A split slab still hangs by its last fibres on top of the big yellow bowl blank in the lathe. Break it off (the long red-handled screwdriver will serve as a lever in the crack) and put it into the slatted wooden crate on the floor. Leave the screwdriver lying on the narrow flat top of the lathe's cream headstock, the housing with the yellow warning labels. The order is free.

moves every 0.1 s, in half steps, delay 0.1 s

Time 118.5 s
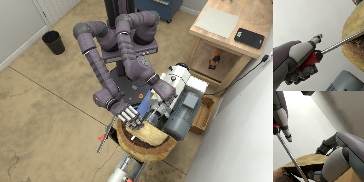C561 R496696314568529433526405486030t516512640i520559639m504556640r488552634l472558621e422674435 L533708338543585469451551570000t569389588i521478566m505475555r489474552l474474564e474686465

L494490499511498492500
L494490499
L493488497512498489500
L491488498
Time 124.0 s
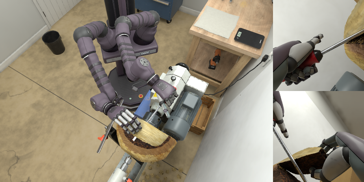C561 R493697310569527433525404487025t515522639i521565641m504559640r488556636l472558621e421678432 L535707338548582468452555569000t571390589i521478566m505475555r489474552l474475564e473689464

Rt502527492i499479493m501490496r500498500l500499500
Rt502525493
hold
Rt502528491m500490496
Rt502532489i498477491m500489495
Rt502535488i498475490m500488495
Rt502534488
R501494504t502527492i499479492m501491496
R500488502t501526493i499479493m501491497
R502484502500498502500t502528491i499478492
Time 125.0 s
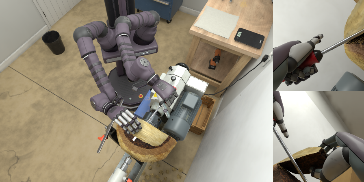C561 R493697310569527433525404487025t516521639i522564641m504558640r488554636l472557621e421678432 L535707338548582468452555569000t571390589i521478566m505475555r489474552l474475564e473689464

R502478502t502532489i498477491m501490496
R502476502500498502500t502538487i498477491
R503478504500498502500t502541485i498477490
Ri498478491m500493497
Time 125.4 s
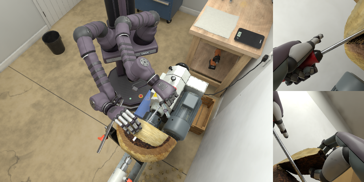C561 R493696310569530434527405485025t516518640i522561641m505556640r488554636l472557621e421677433 L535707338548582468452555569000t571390589i521478566m505475555r489474552l474475564e473689464

R501480504498500500500
hold
hold
hold
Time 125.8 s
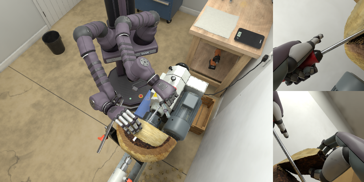C561 R493696310569531434528405485025t516518640i522560641m504555640r488554636l472557621e421677433 L535707338548582468452555569000t571390589i521478566m505475555r489475552l474475564e473689464

hold
Rt503543485m500493496 L491464487520498488500
L490442478529500480500
L488426468534502475500
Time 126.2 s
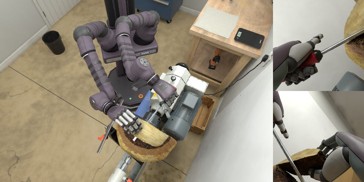C561 R493695309569530434528405485025t516517640i521559641m504554639r488554636l472557621e422677433 L536705337550582471454553571000t570389588i521478566m505475556r489475552l474476565e476688462

L480414461538504474500
R495496505500500500500 L495494505500500500500
L500500500
L504498499507498503500
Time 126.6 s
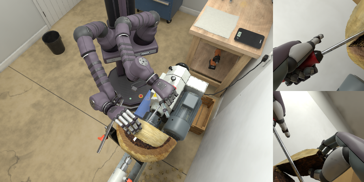C561 R493695309569530434527405485022t517517640i521558640m504552638r488554636l472557621e421677433 L535705337550579465456558568000t571390589i521478566m505475555r489475551l474476563e472690464

L496488499
R498494502
Rt500532491i499487494m500498499
R497496505t500511498i500495498m500499499 L494492499506498501500
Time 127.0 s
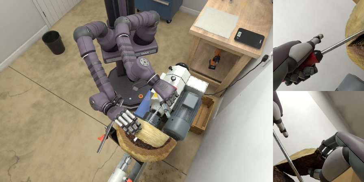C561 R493695309569530434527405485022t518518640i521558640m504551638r488554636l472557621e422677433 L535705337549580467454557569000t571390589i521478566m505475555r489475551l474476563e473689464

R497498505t500499500i500501500m500501500r500501500l500501500 L496498501505498503500
Rt500497499i500503500m500504500r500504500l500504500 L498504502501500506500
R499504504t500497500i500506501m500506501r500506500l500506500 L498506502501500506500
Rt498493499i500514501m500517502r500517500l500518500 L500506500503502506500
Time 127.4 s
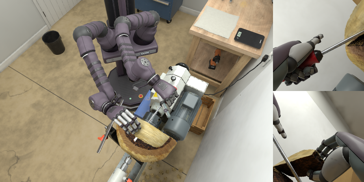C561 R492695309569529434527405486031t518511640i521561640m504555638r488557636l472561621e421677433 L535707337547581465453557568000t571390589i521478566m505475555r489474551l474475563e472689464

R500508502t497496499m500516502r500515500l500515500 L504504497503502504500l500498496
R500506502t498499500m500512502r500511500 L505504495503504504500
R501504504t499503500m500505501 L505502495503504504500
R507504503506500497500
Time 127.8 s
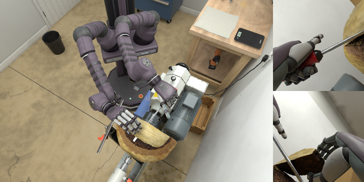C561 R492696309569530434527405485048t515509640i521572641m504571640r488573636l472576621e421677433 L535708336544582464453555569000t571390589i521478566m505475555r489474551l474475562e474688464

R513504504509502494500t500502500
R517504503513502491500
R519504502515502491500
R516502501513500491500
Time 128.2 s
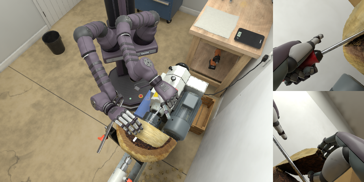C561 R494697309569531435523405479046t515511640i521572641m504572640r488573636l472576621e422677433 L535708336543583464453555570000t571390589i521478566m505475555r489474551l475475562e475687464

R515500501511500494500
R511500502
R507498503
L503498504
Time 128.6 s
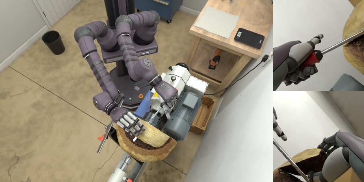C561 R496698309570532437520405474046t515511640i521572641m504572640r488573636l472576621e423677433 L535708336543583464454555570000t571390589i521478566m505475555r489474551l475475562e475687464

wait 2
Rt500505500i500495500m500495500r500495500l500495500
hold
Ri500495500m500495500r500495500l500495500
Rt500504500i500495500m500495500r500495500l500495500
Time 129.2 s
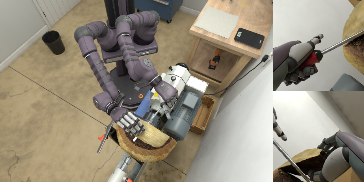C561 R496698309570532437520406474037t515515640i521568641m504568640r488569636l472571621e423677433 L535708336543583464453555570000t571390589i521478566m505475555r489474551l475475562e475687464

Rt500504500i500495500m500495500r500495500l500494500
Rt500504500i500495500m500495500r500495500l500494500
Rt500499500i500498500m500495500r500495500l500494500
Ri499500500m500495500r500495500l500494500
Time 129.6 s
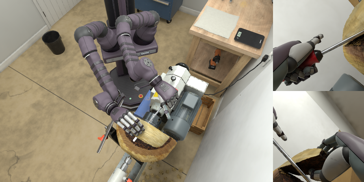C561 R496698309570532437520406474030t515517640i521563641m504561640r488562636l472564621e423677433 L535708336543583464453555570000t571390589i521478566m505475555r489474551l475475562e475687464

Rm500495500r500495500l500494500
Rt500509499i500495499m500499500r500496500l500497500
Rt501519496i500490497m500497498
Rt501521495i500489496
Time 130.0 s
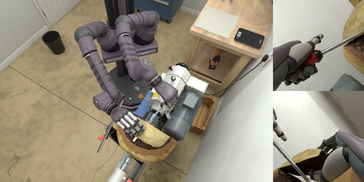C561 R496698309570532437520405474028t515517640i521562641m504559641r488556636l472558621e423677433 L535708336543583464453555570000t571390589i521478566m505475555r489474551l475475562e475687464

Rt502523495i499487496m501494497
Rt502525493i499485494m501493496
Rt502527493i498484494m500492496 L501496504502500498500
Rt502528492i498482493m500490496r500498500l500498500 L502494502504500497500
Ri499482494 L502492502
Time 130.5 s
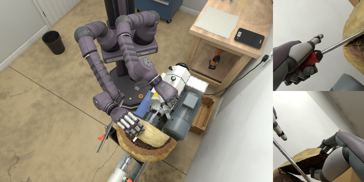C561 R496698309570532437520406474026t515520639i521562641m504559640r488556636l472558621e423677433 L535708336543583464454555570000t571390589i521478566m505475555r489474551l475476562e475687464

L502490502506502497500
L500488502
Rt503530492i498481493 L500486502505500495500
Rt503534490i498479492m501489495 L500486502507500495500
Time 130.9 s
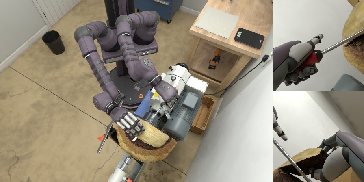C561 R496698309570532437520406474026t515520639i522562641m504559641r488554636l472556621e423677433 L536708336544583464455554571000t571390589i521478566m505475555r489475551l475476562e475687464

Rt504537487i498477490m501487494 L500484502
Rt503531491i499480492m500489495
Ri499479492 L498484502507500497500l499497496
Rt504535489i498477491m500488495
Rt503531490i498479492m501489495
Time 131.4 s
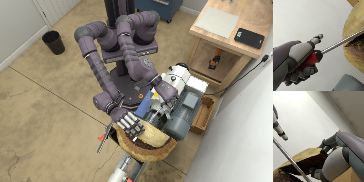C561 R496698309570532437520406474025t515520639i521562641m503560641r488554636l472556621e423677433 L536707336545582465456555571000t571390589i521478566m505475555r489475551l474476562e475687464

Rt504535489i498477491m501488495 L498486502
Rt504531490i499479492m501489495
Rt504535488i499477490m501487494
Rt504538486i498475489
hold
R500492502500500500500m500486494
R500486498500500502500
R499482496502500502500
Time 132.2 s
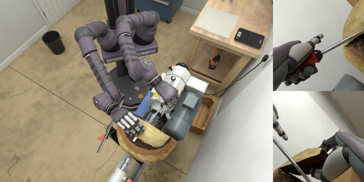C561 R496697309570533437521406474025t515520639i520562641m504559641r488554636l472556621e423677433 L536707336545582465456555571000t571390589i521478566m505475555r489475551l474476562e475687464

R499480494502498502500
R497482494500498502500t505540486i499477491m501488494
R497484496500500502500
Ri499480492m501491496
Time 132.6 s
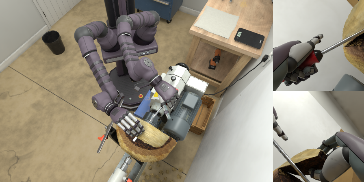C561 R496697308570536439523407472025t517518640i520559640m504556640r488554636l472556621e423678433 L536707335545582465456554571000t571390589i521478566m505475555r489475551l474476562e476687463

hold
hold
L498482502509502494500
R498484500t502542486 L500478500515504491500
R498484498498500498500 L500474500516504489500
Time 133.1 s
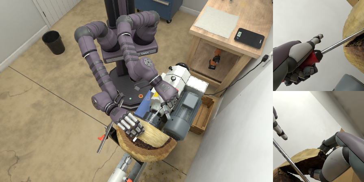C561 R496697308570537439524407472025t517518640i520559640m505557640r488554636l472556621e423677433 L536707335545582466457554572000t570389589i521478566m505475555r489475551l474476563e476687463

R498484498 L500470498518504486500
L500468498522504486500
R498484500 L500466498524506485500
R498484500
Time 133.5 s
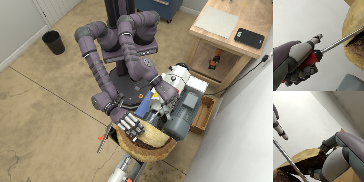C561 R496696307570537439524407472025t517518640i520560641m505557640r488554636l472556621e423678432 L537705335548582468460553575000t568388588i521478566m505475556r489475552l474477564e477686463

R496482501 L498470500t503503501
R496482501 L496472501519502490500
L496472501
R496482499
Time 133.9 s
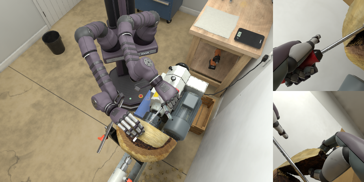C561 R496696307570537439524407471025t517518640i520559641m505557640r488554636l472556621e423678432 L537705335549581467461554574000t563386587i521478566m506475556r489475552l474477564e477686463

hold
Rt501542486m500491495
hold
L493464495524504487500
L493444485533506481500
L489428476540510476500
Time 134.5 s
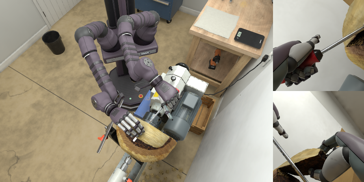C561 R497696307570537439524407471025t517518640i520560641m504557640r488554636l472556621e423678432 L537704334550581469462553575000t563385587i522478566m506475556r489476552l474477565e478686462

L483416465544512473500
R497496505500500500500t502542485 L496494503504500501500
hold
hold
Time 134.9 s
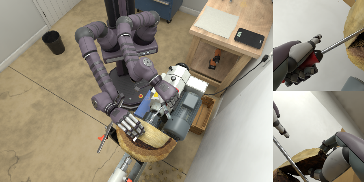C561 R497697307570538439525408471025t516518640i520559641m504556640r488554636l472556621e423678432 L537705334550578462461559571000t568389588i521478566m505475555r489475551l474476563e474689463

hold
L498486498
R494492499i499479491
R496488499
